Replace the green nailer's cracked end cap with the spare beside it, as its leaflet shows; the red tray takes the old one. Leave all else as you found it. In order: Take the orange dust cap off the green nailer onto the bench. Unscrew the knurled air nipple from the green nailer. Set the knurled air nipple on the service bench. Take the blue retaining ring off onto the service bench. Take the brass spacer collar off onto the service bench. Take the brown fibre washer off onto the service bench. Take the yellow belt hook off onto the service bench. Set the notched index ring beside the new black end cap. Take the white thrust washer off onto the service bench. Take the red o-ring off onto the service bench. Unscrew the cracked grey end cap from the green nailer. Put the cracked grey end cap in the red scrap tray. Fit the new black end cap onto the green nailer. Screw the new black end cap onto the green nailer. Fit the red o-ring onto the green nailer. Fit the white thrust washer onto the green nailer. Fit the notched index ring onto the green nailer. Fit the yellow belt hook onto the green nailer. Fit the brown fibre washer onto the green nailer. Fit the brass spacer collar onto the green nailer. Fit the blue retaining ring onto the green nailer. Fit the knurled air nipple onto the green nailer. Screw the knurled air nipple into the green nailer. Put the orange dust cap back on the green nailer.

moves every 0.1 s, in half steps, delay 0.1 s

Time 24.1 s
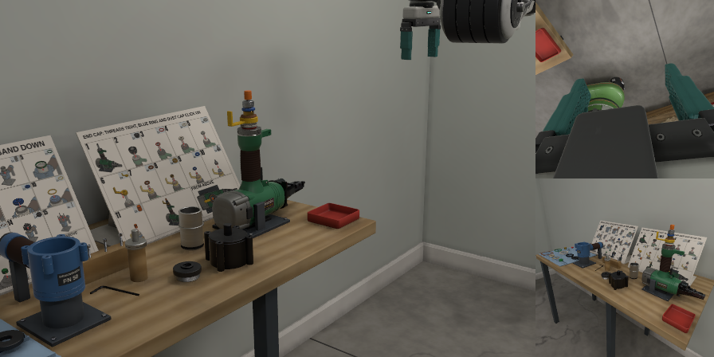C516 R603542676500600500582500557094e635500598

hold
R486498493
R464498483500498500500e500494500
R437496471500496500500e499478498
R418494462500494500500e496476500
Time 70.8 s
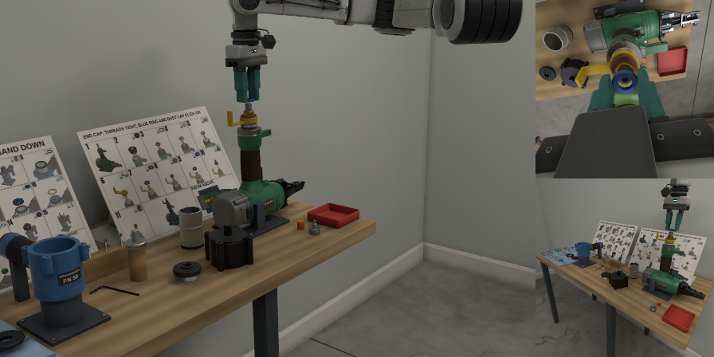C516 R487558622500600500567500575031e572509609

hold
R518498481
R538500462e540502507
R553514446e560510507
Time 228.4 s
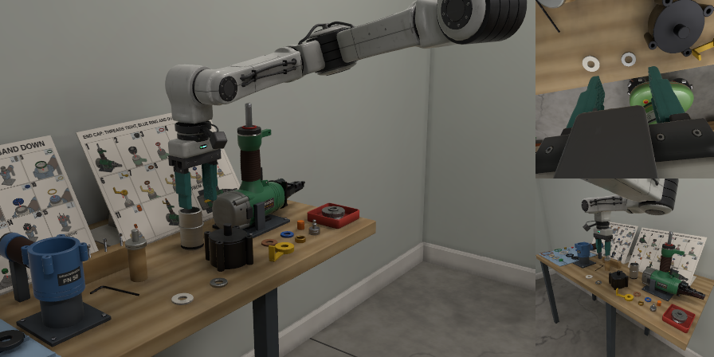C516 R461600540500600500567500575056e530531586

R476564419e455538441
R479572431e463536444
R484580448e474540450
R490576467
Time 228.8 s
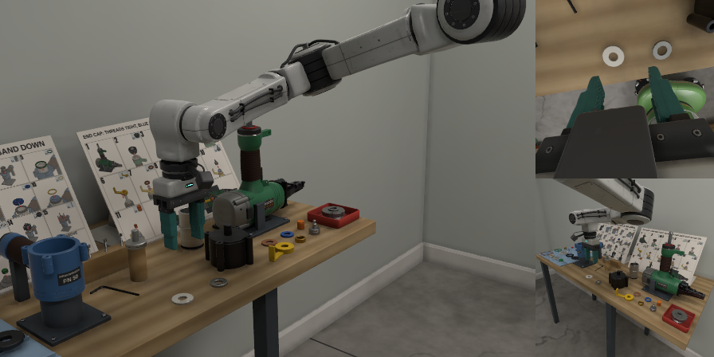C516 R456615524500600500567500575056e522539574

R495560485
R498538496
R501516497
hold
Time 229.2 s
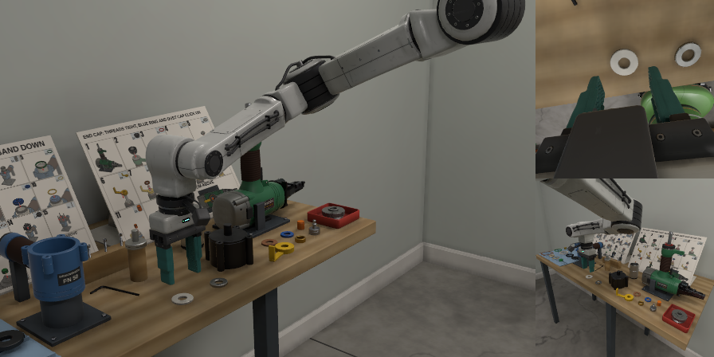C516 R455626521500600500567500575056e522545570

hold
hold
hold
R499518503
R497536503
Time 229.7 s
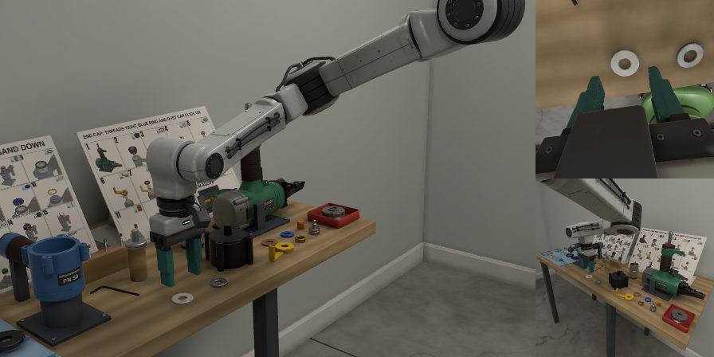C516 R455626521500600500567500575056e522545570

R498544501e498516486
R498540501
R501530502
R503520501
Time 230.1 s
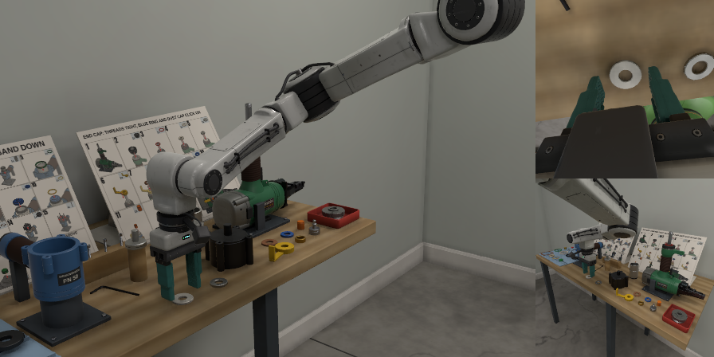C516 R455636521500600500567500575056e522549567

R500510500
R500506500
hold
R500500500
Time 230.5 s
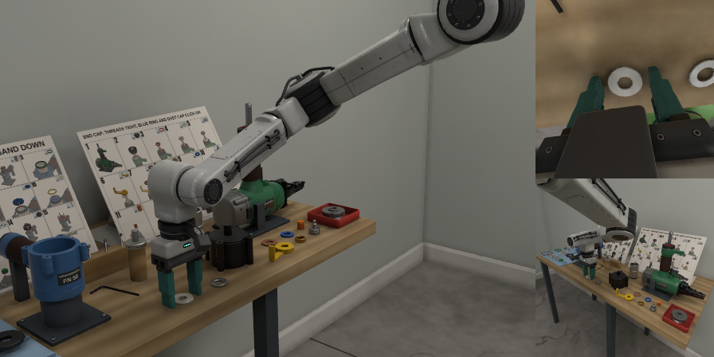C516 R455638521500600500567500575056e522550566

hold
R500500500500500500460
R500500500500500500460
R500500500500500500460
hold
R500500500500500500460
R500500500500500500460
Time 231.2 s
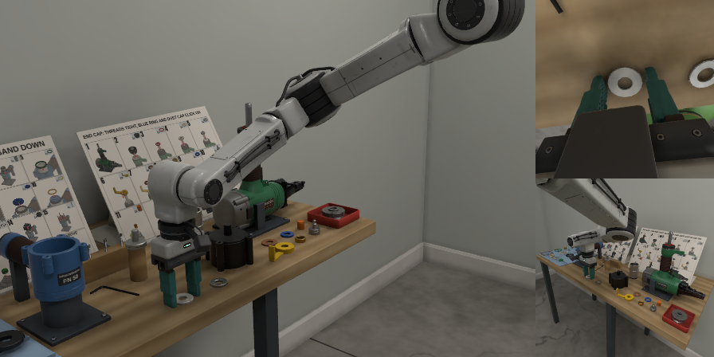C516 R455638521500600500567500575040e522550566

R500500500500500500490
R500500500500500500490
R500486500500500500490
R502462504
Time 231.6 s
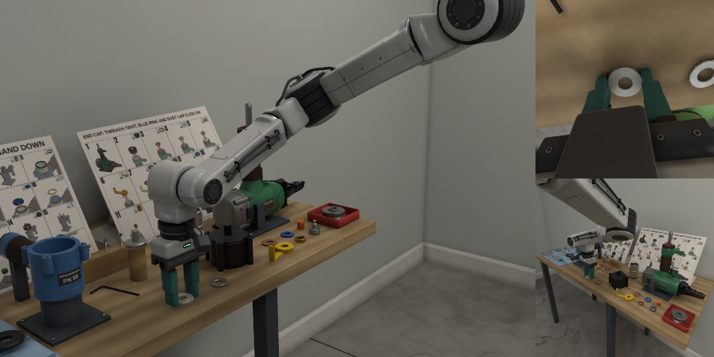C516 R455637521500600500566500575040e522550566

R505434515e503466531
R510416533e512454547
R517414549e523452558
R522420565e533454562
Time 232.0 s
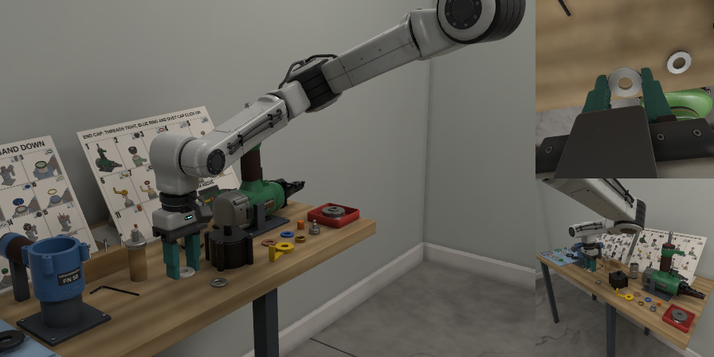C516 R457621528499600500567500575040e525541576

R525426577e540456561
R526428580e543456560
R526432580e546460554
R526430580e548458551
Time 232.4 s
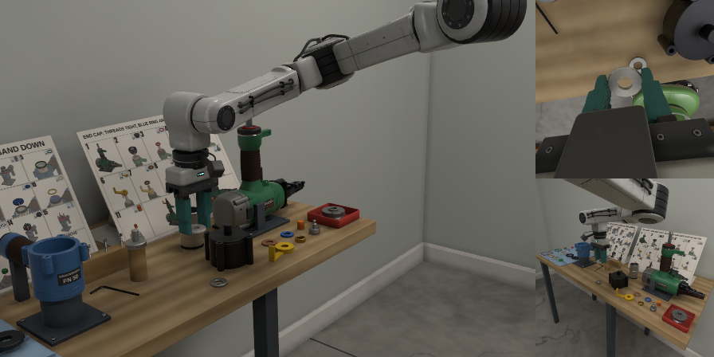C516 R462605544500600500566500575040e535532589

R526430580e549456546
R526430580e550452544
R524432581e547454538
R525430583e547456534
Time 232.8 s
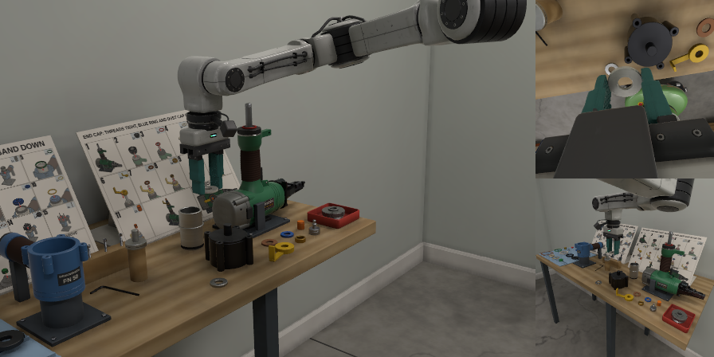C516 R468591561500600500566500575040e545522598

R527430582e549454531
R526430580
R526432580
R526432580
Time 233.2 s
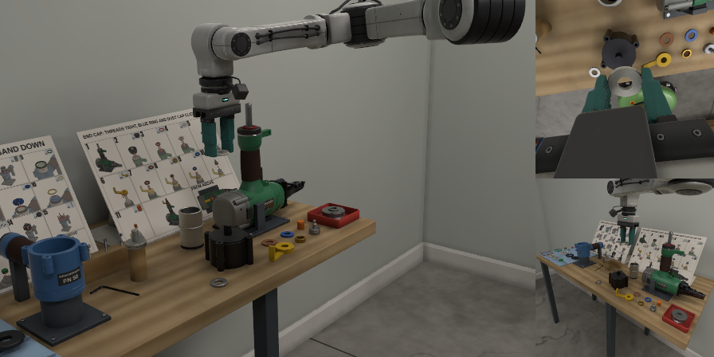C516 R473576579500600500566500575040e556513604

R527432582
R525436583e539458514
R528442588
R530452594
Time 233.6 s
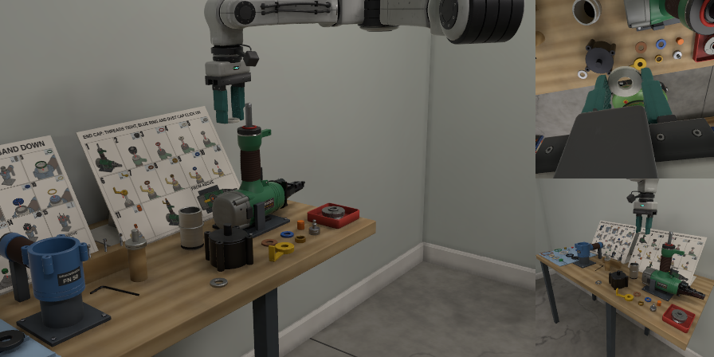C516 R479562597500600500566500575040e565505607

R531466596
R531478596e531486506
R528490584e526488504
R522498565
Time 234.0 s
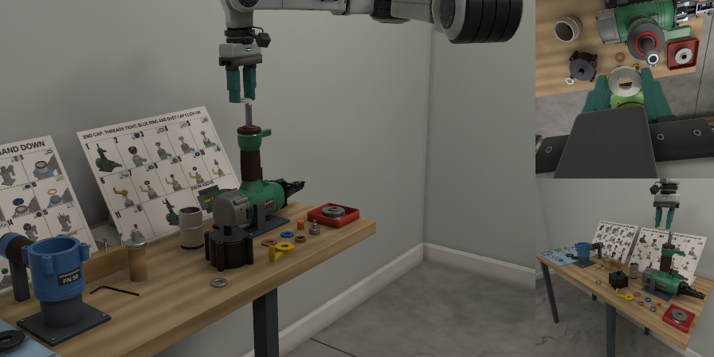C516 R486557617500600500567500575040e571502609

R513502540
R505500517
hold
hold
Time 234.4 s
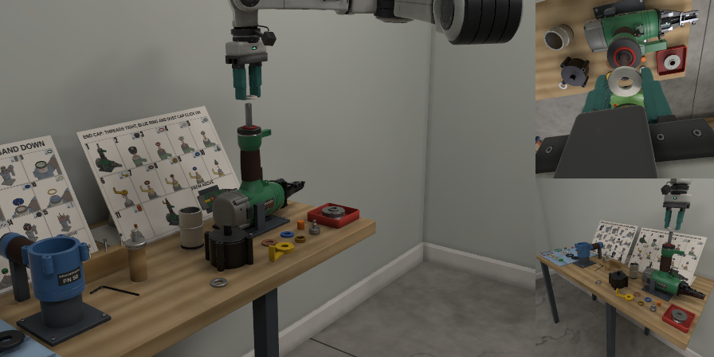C516 R487557622500600500567500575040e572503609

R499510498
R499520498
R499524498
R500524500
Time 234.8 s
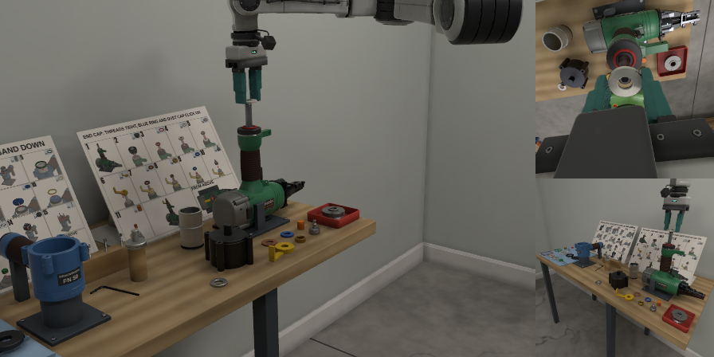C516 R487561622500600500567500575040e572505609

R500530500
R500540500
R500544500
R500542500e502516499
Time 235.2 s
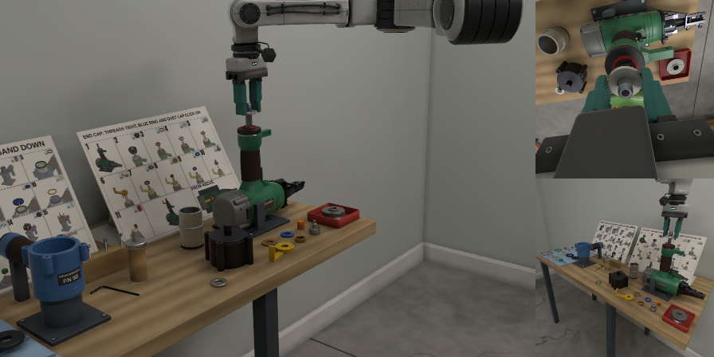C516 R487569622500600500567500575040e572510609

R501534497e502516499
R502524499e502514499
R500512500e502508499
hold
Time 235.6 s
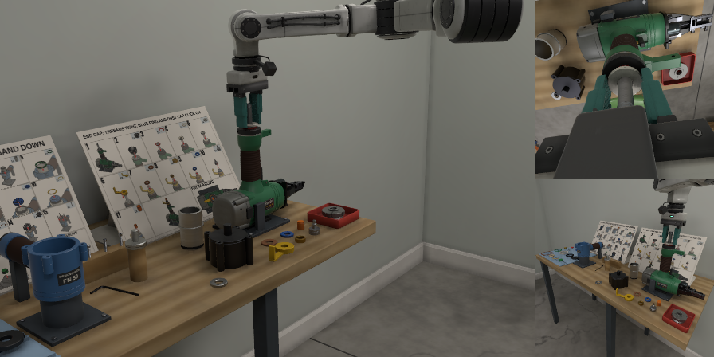C516 R487574622500600500567500575040e572512609

hold
R500500500500500500516
hold
hold
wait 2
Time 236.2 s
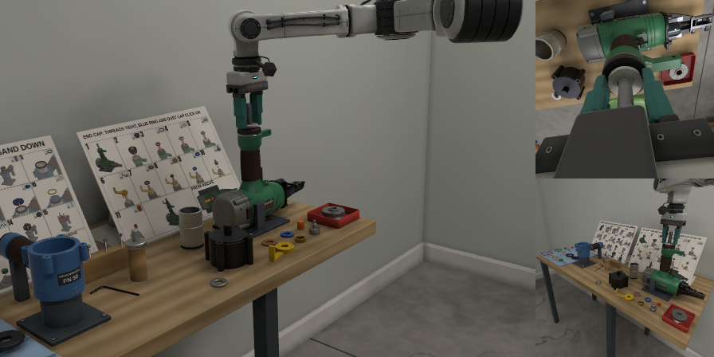C516 R487574622500600500567500575051e572512609

hold
R500484500
R500460500
R501436497
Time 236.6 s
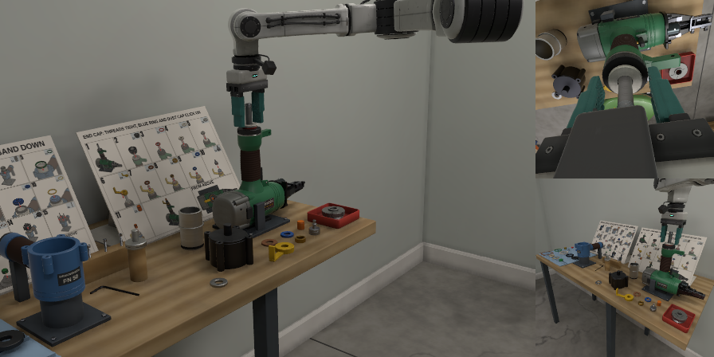C516 R487571622500600500567500575056e572510609

R499418494
R496424480e497450499
R493448459
R489478435
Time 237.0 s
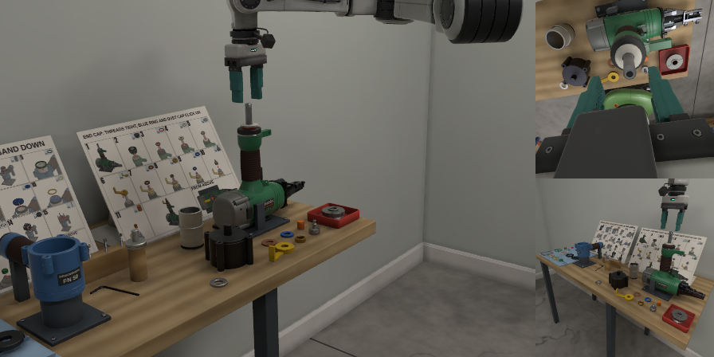C516 R486556618500600500567500575056e572502609

R484502413
R481522401500500500494
R481538401
R483554407e472526495
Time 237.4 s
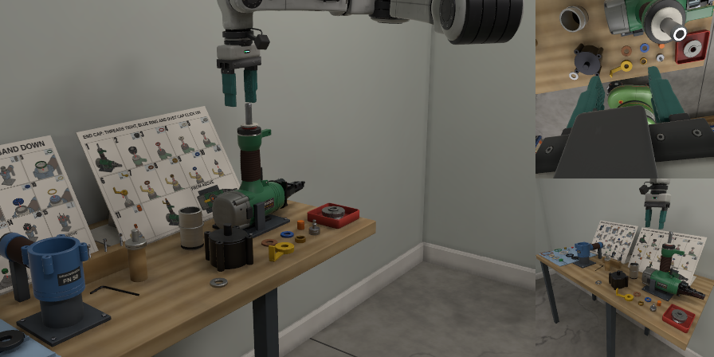C516 R483560598500600501567499575056e568504608

R483564411498500501504
R485570415
R486572417
R486572419500500500500e461540485
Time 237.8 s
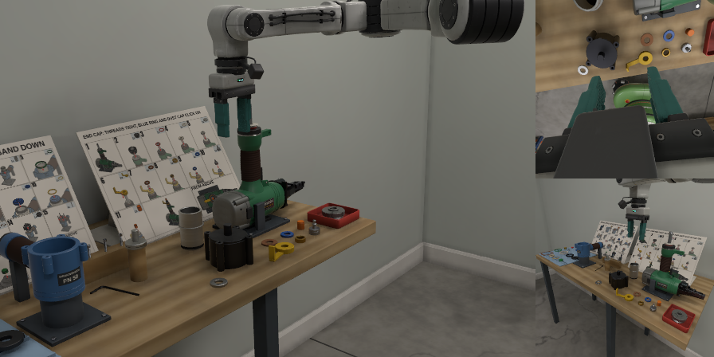C516 R479575580500600500567500575050e561513606

R485574419
R485574421
R486574419
R486572419
